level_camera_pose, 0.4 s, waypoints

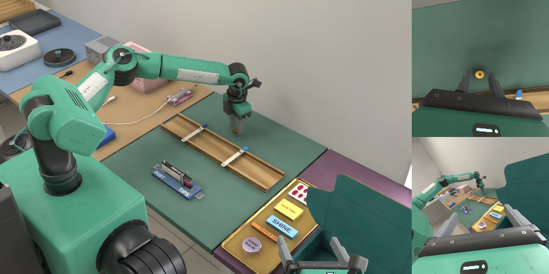R 190 789 610, -15 14 98, 97 22 12, 110. L 78 1003 1285, 0 100 1, 48 1 -88, 40. Base. Camera 1030, -2 63 78, 100 3 0
R548697402485514598597522512110 L519751571500600501548501412040 B500500500

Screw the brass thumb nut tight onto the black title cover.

R548697403485514598597521512110 L519753571500600500572500431017
